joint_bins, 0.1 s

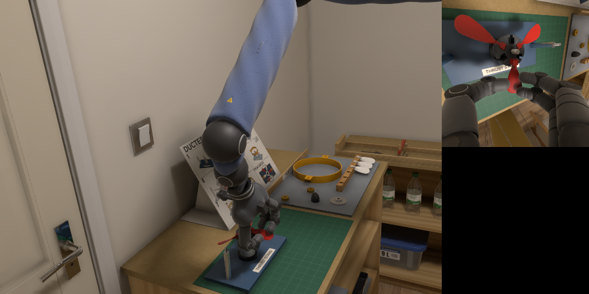R joints 97 0 -134 90 -73 11 -79, 701 -64 100, -8 -45 -89, -25 -85 46, 13, tips 0 -22 158, 15 15 160, -15 13 159. Torso joints 921. Base. Camera 359 820 705, 42 -84 -35, -91 -41 -10

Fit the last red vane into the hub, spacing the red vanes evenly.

127 128 128 128 128 128 128 15 128 128 128 128 128 128 128 128 128 128 128 128 128
